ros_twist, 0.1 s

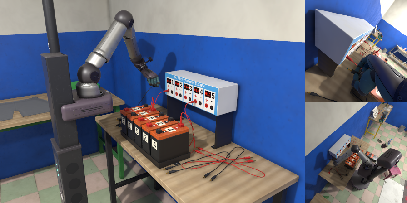R 526 125 1075, 16 -8 -98, 19 -98 11, 0, tips 18 37 105, 19 56 108, 7 45 63, -10 43 56, -22 42 51. Base. Camera -305 -1214 1502, 49 81 -32, 85 -52 -2

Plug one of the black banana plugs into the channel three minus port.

twist: {linear: {x: -0.034, y: -0.257, z: 0.026}, angular: {x: 0.06, y: 0.03, z: -0.21}}
gripper: {position: 0.000}
thumb: {thumb_x: 0.000, thumb_y: 0.000, thumb_z: 0.000}
index: {index_x: 0.000, index_y: 0.000, index_z: 0.000}
middle: {middle_x: 0.000, middle_y: 0.000, middle_z: 0.000}
ring: {ring_x: 0.000, ring_y: 0.000, ring_z: 0.000}
little: {little_x: 0.000, little_y: 0.000, little_z: 0.000}
cmd_vel: {linear: {x: 0.000, y: 0.000}, angular: {z: 0.00}}
